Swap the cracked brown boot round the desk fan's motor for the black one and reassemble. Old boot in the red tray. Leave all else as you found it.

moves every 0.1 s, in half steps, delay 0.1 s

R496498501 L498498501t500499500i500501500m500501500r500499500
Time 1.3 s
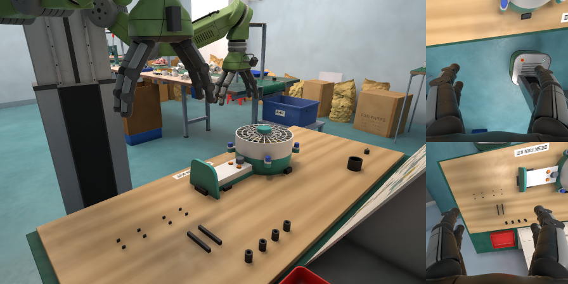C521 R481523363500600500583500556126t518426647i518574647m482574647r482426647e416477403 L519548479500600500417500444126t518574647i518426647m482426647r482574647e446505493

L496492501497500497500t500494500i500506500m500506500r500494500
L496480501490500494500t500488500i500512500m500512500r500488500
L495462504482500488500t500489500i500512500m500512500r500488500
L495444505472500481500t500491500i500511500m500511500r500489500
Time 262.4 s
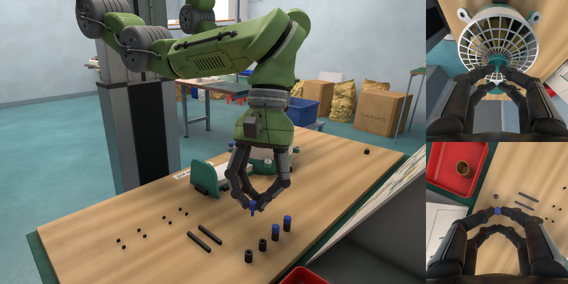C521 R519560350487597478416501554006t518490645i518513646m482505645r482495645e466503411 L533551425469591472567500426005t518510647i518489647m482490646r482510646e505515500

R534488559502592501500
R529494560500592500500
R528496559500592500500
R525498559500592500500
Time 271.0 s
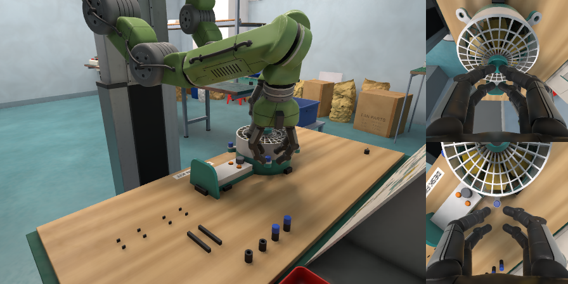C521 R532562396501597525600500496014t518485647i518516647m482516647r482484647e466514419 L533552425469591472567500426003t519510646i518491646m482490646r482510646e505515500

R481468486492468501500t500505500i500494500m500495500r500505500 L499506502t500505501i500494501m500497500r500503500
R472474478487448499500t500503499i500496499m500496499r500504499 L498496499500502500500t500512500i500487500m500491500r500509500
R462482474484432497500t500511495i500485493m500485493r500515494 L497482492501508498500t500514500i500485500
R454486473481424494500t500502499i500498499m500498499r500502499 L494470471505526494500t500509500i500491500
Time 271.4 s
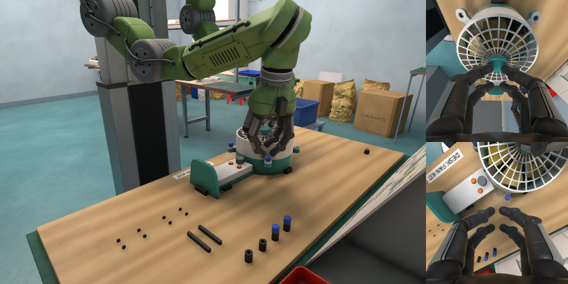C521 R527557391495599515595499533000t518492645i518508645m482508645r482491645e465512420 L533550424469591473565500424023t519520647i518481647m482484646r482516646e506514499

R450486472481420491500t500506498i500491497m500491497r500508497 L491470450508544488500t500501500i500499500
R447488472484420488500t500505498i500492497m500492497r500507497 L489480431507558483500t500497500i500503500
R446490474486420485500t500497501i500503502m500503502r500497502 L488494417509570478500
R443490474488420484500 L487500414506576476500
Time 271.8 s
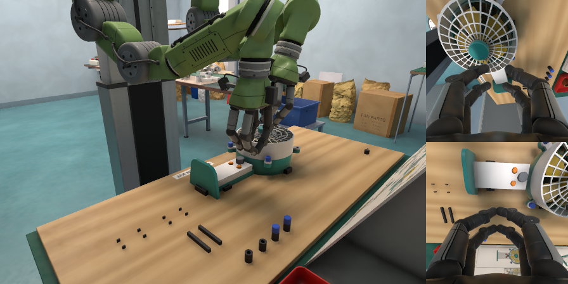C521 R516554384501600501559499581000t518493645i518506645m482506645r482493645e454514424 L531547410472596493528501404024t519520647i518480647m482481646r482519646e513504481

R442490475490418484500 L487500414501578474500
R440488477495420482500 L490500417496576475500
R439488476496420480500 L493502420493576475500
R437490474499420480500 L496506422487576475500
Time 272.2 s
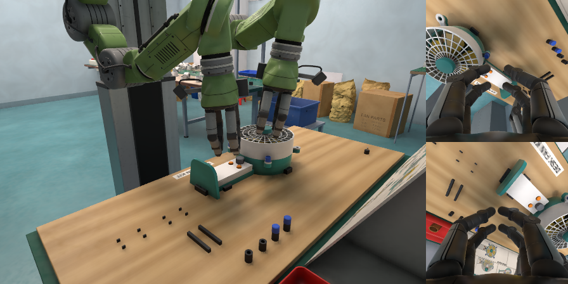C521 R503552378516599500501499600003t518490646i518510647m482509646r482490646e441517428 L530548392490599505469501405023t519519647i518481647m482481646r482519646e513495462

R437490474503422481500 L499512422484576478500
R442490475505426483500 L502530425482576478500
R449492476506434484500 L502548428479576482500
R464494484506452490500 L507564432476576485500
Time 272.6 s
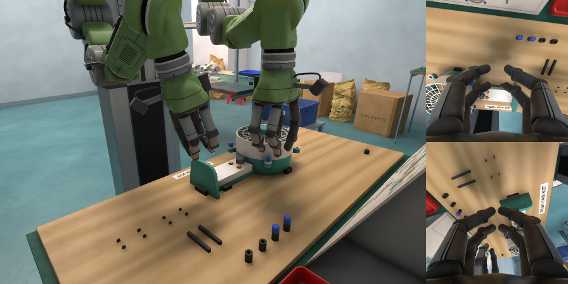C521 R491550372526595516448500585003t518490646i518510647m482510646r482490646e435513425 L531554375505600495422501438023t519519647i518481647m482481646r482519646e510494453

R478494491504470495500 L509570436475574489500
R487496497501482498500 L508564448477558493500
R492498501501490498500 L508550464481542497500
R493498502501494498500 L504536480486526498500
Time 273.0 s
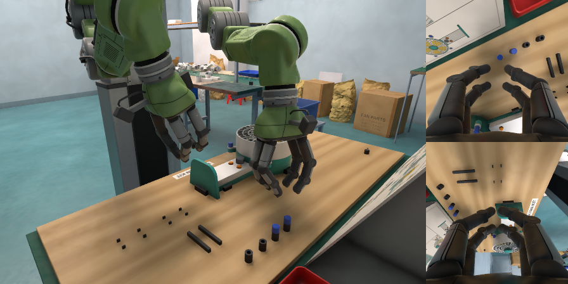C521 R487549371525594522434500576003t518490646i518510647m482510646r482490646e435510422 L532568362505598480402500479023t519519647i518481647m482481646r482519646e511496450

L504524490490516499500
R499498502500498500500 L501516496494508500500
L501510498
L502506501497502500500
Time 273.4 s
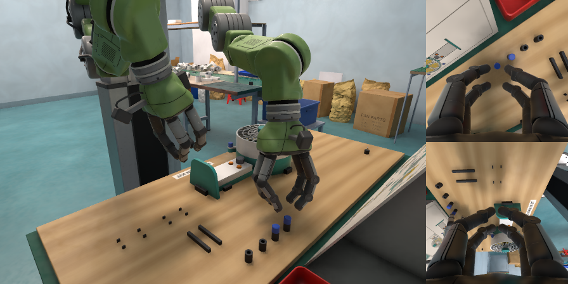C521 R487549371525594523433500574003t518490646i518510647m482510646r482490646e435510422 L532572360504597476401500486023t519519647i518481647m482481646r482519646e512497449

L502504501
hold
hold
hold
hold
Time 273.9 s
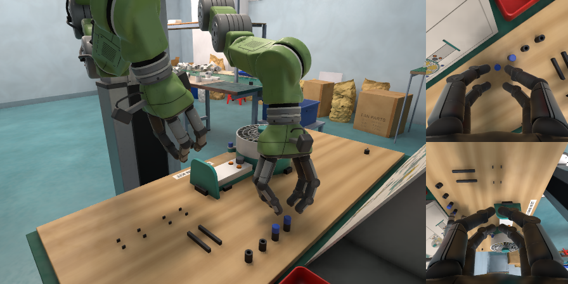C521 R487549371525594523433500574003t518490646i518510647m482510646r482490646e435510422 L533572359503597475401500487023t519519647i518481647m482481646r482519646e512498449

L500500503
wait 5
R499498504 L502496504
hold
hold
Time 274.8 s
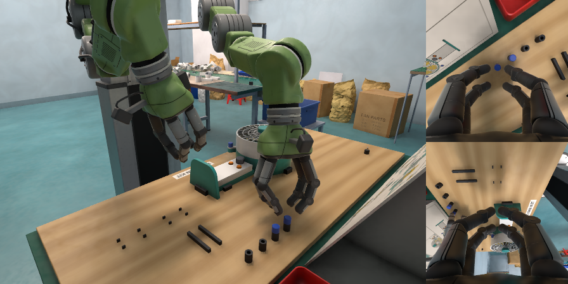C521 R487549371525594523433500574003t518490646i518510647m482510646r482490646e435510422 L533572360503597475401500487023t519519647i518481647m482481646r482519646e512498449

hold
R500498503
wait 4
L499504504
L499510504
L497516503
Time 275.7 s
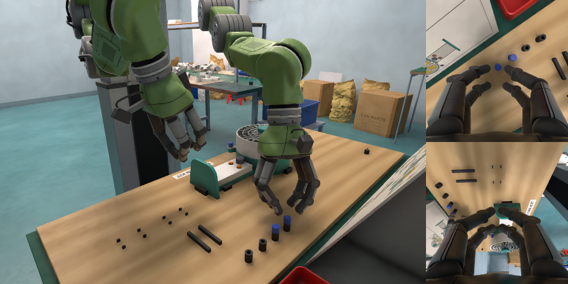C521 R487549371525594523433500574003t518490646i518510647m482510646r482490646e435510422 L533574360503597475401500487023t519519647i518481647m482481646r482519646e512498449

L499518502
L499516504
L499510504
hold
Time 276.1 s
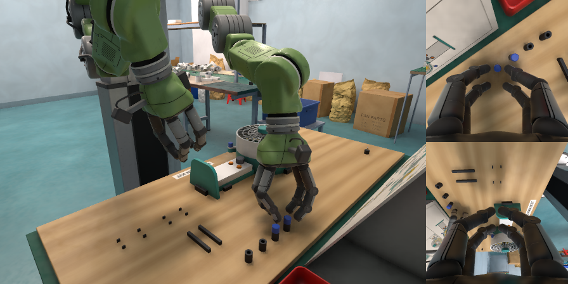C521 R487549371525594523433500574003t518490646i518510647m482510646r482490646e435510422 L532578360503597475401500487023t519519647i518481647m482481646r482519646e512498449

L499498502
Lt500497500i500503500m500503500r500498500
L500498503t500495500i500505500m500505500r500496500
Lt500495500i500505500r500496500
Lt500495500i500505500m500505500r500496500
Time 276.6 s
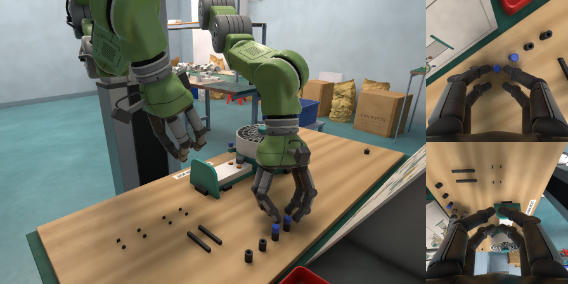C521 R487549371525594523433500574003t518490646i518510647m482510646r482490646e435510422 L532578360503597475401500487016t519516647i518484647m482484647r482516646e512498449

Lt500495500i500505500m500505500r500496500
Lt500497500i500505500m500505500r500496500
Lt500501500i500500499m500505500r500495500
Li500500499m500505500r500495500
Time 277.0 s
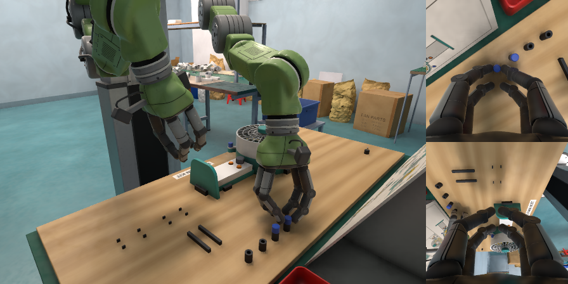C521 R487549371525594523433500574003t518490646i518510647m482510646r482490646e435510422 L532578360503597475401500487011t519513647i518486648m482490647r482512646e512498449

Lm500505500r500495500
Lm500504500r500495500
Lt500494498i500507498m500507497r500494498
Lt500483492i500523489m500522487r500479488
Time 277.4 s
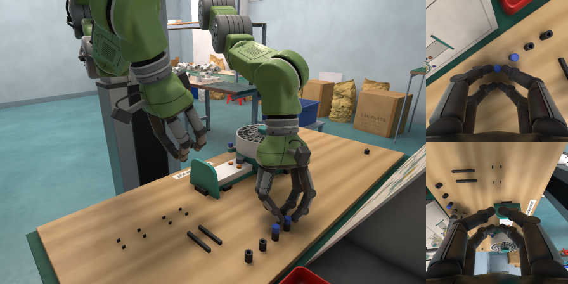C521 R487549371525594523433500574003t518490646i518510647m482510646r482490646e435510422 L532578360503597475401500487012t519514647i518486647m482494647r482507647e512498449

Lt500474486i500535479m500534476r500467477
Lt500472484i500538475m500537472r500463473
Lm500536473r500464474
hold
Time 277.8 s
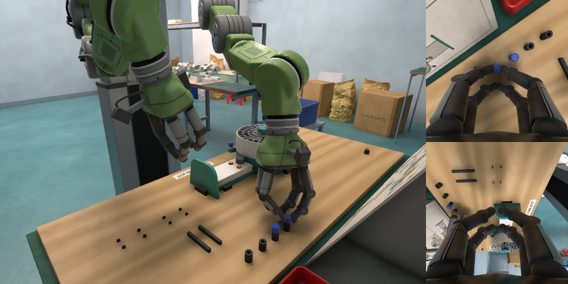C521 R487549371525594523433500574003t518490646i518510647m482510646r482490646e435510422 L532578360503597475401500487006t519511646i518488646m482496645r482505645e512498449

hold
L500492503
L499480504
L501460511
L500442521
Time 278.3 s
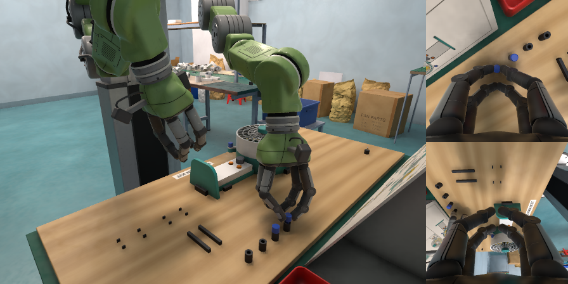C521 R487549371525594523433500574003t518490646i518510647m482510646r482490646e435510422 L532575360503597475401500487006t519511646i518488646m482496645r482505645e512499450

L501420535
L502406549
L503410564
R502498507 L502428576500498500500
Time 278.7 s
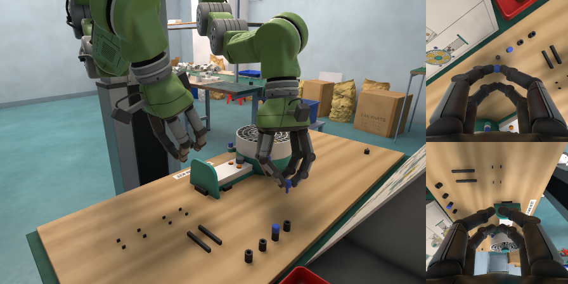C521 R487549371525594523433500574003t518490646i518510647m482510646r482490646e435510422 L532557368503596473401500487006t519511646i518488646m482496645r482505645e510501461

R515498519 L502456595
R529498536 L503478612503498500500
R551498561501500498500 L504492623
R568496581503500497500 L504500626
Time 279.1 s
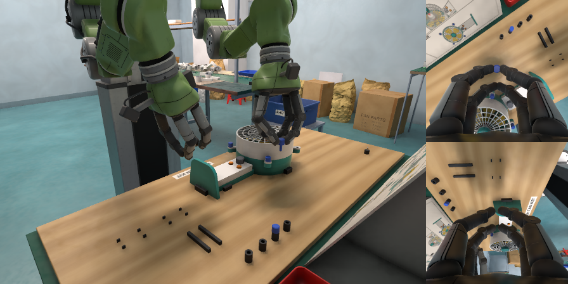C521 R491549376525594523433499574003t518490646i518510647m482510646r482490646e436512425 L533548389504596473401500486006t519511646i518488646m482496645r482505645e506506481

R577496591501500496500 L505502627504498501500
R580496594502500494500 L505502627
R581496593504500495500 L502504625503498500500
R581496593504500495500 L502504625
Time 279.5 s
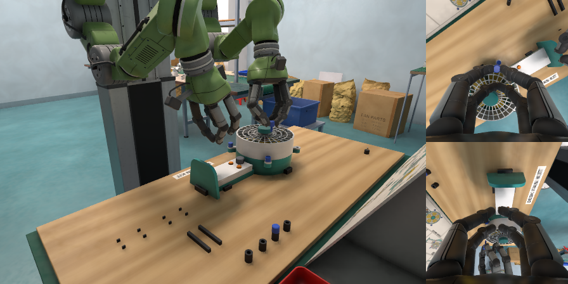C521 R508548396527593525433500574003t518490646i518510647m482510646r482490646e439516431 L534548417504596473401500485006t519511646i518488646m482496645r482505645e499509504

R580498594504500495500 L502502625503498500500
R578498593504500495500e513506506 L502502625e446500583
R572498585504500495500e512496508 L500510618e441512568
R563500574504500495500 L501524605503498500500
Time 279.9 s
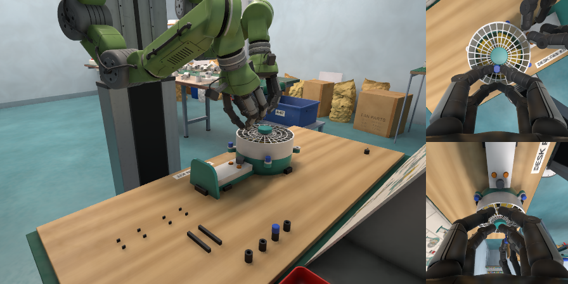C521 R526548417529592527433499574003t518490646i518510647m482510646r482490646e444517434 L534548444505596473401500484006t519511646i518488646m482496645r482505645e487509523

R544504552 L501546575
R527508529 L499564544
R515508516 L498556520
R508506509 L499538507
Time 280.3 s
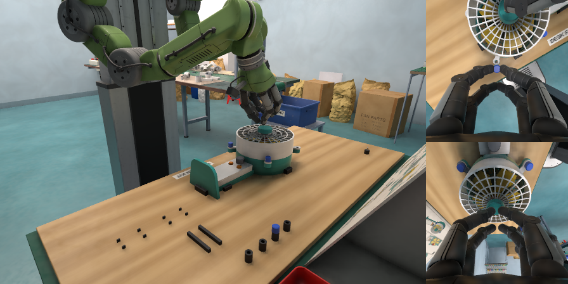C521 R535549427530591528433499574003t518490646i518510647m482510646r482490646e448517435 L534559458505596474401500483006t519511646i518488646m482496645r482505645e478511529

R503506503500500497500 L499522502
L499512502
R499502502 L497506500
L497504500
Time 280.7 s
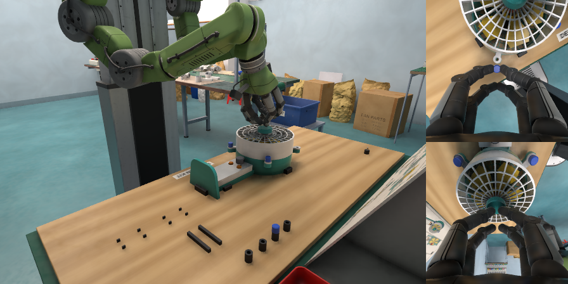C521 R536551428531591528433500574003t518490646i518510647m482510646r482490646e447518435 L534564458505596474401500483006t519511646i518488646m482496645r482505645e478511529

hold
R497500500 L499500502
hold
hold
Re507510498 Le504538495
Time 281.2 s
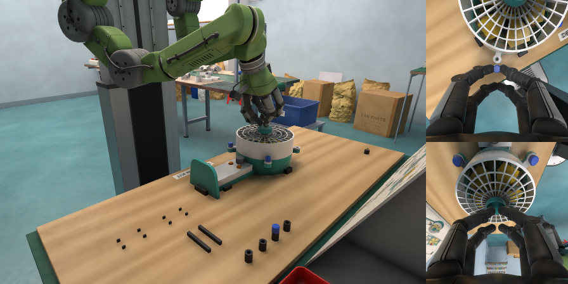C521 R536551428531591528433500574003t518490646i518510647m482510646r482490646e447518435 L534564458505596474401500483006t519511646i518488646m482496645r482505645e478512529

hold
hold
hold
hold
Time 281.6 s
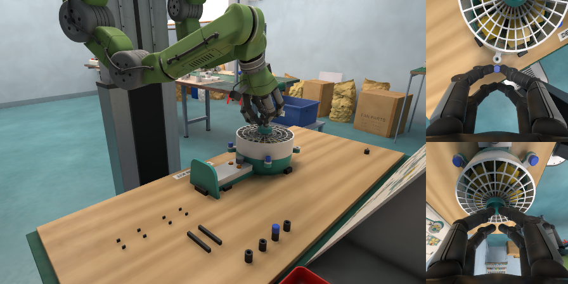C521 R536551428531591528433500574003t518490646i518510647m482510646r482490646e447519435 L534564458505596474401500483006t519511646i518488646m482496645r482505645e478516529

hold
R497498500 L497500500
L496500499
hold
R497500500
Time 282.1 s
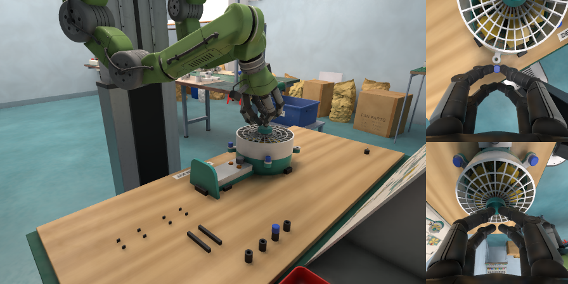C521 R535551427531591528433500574003t518490646i518510647m482510646r482490646e447519435 L534564458505596474401500483006t519511646i518488646m482496645r482505645e479516529

hold
R497498500
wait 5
L500500494499500502500
L501502490
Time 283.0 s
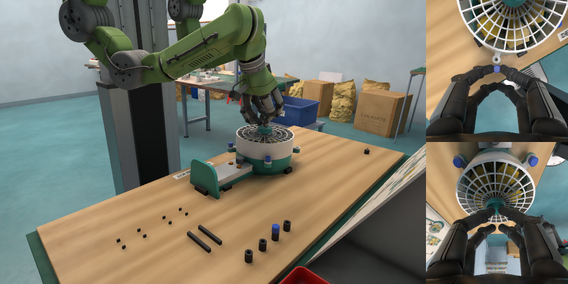C521 R535551427531591528433500574003t518490646i518510647m482510646r482490646e447519435 L534564457504596474401500483006t519511646i518488646m482496645r482505645e479516529

L502504486
L500506484
L501506490
L500508494
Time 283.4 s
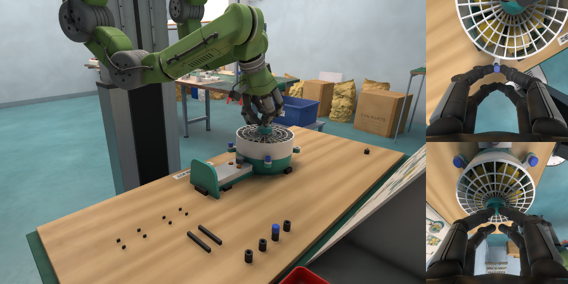C521 R535551427531591528433500574003t518490646i518510647m482510646r482490646e447519435 L535565454504596474401500483006t519511646i518488646m482496645r482505645e481518527

L497510500
L496512502
L497512500
L499514502
